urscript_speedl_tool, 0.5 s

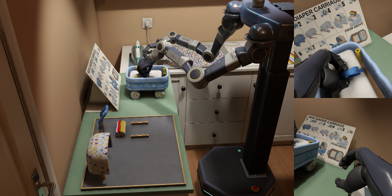R -17 846 1869, -39 77 -51, -86 -50 -9, 30, tips 15 24 124, 24 69 125, 7 69 125, -10 40 66, -22 39 60. L -39 825 1622, 0 95 32, 100 1 -2, 18, tips 14 -29 124, 24 -61 125, 6 -62 126, -10 -43 56, -22 -42 51. Base. Camera 973, -2 53 85, 100 3 0

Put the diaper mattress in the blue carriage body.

speedl(in_tool([0.000, 0.000, 0.000, 0.00, 0.00, 0.00]), a=5) # right
rq_move(174) # right
set_thumb([0.000, 0.000, 0.000]) # right
set_index([0.000, 0.000, 0.000]) # right
set_middle([0.000, 0.000, 0.000]) # right
set_ring([0.000, 0.000, 0.000]) # right
set_little([0.000, 0.000, 0.000]) # right
speedl(in_tool([-0.003, 0.001, 0.008, 0.00, 0.00, 0.00]), a=5) # left
rq_move(185) # left
set_thumb([-0.002, 0.027, 0.005]) # left
set_index([0.003, -0.018, 0.002]) # left
set_middle([0.000, -0.021, 0.005]) # left
set_ring([0.000, 0.000, 0.000]) # left
set_little([0.000, 0.000, 0.000]) # left
set_base([0.000, 0.000, 0.000])
